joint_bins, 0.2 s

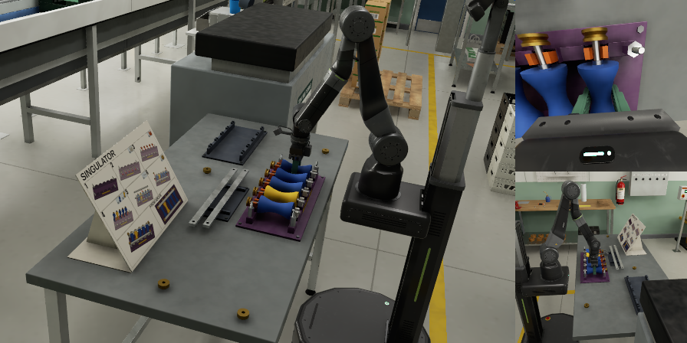R joints -15 31 122 -1 27 15, 364 10 43, 0 -1 -100, 0 -100 1, 37. Torso joints 484. Base. Camera 82 1790 916, 21 -87 -44, -96 -28 9

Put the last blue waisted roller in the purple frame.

128 128 128 128 128 128 112 128 128 128 128
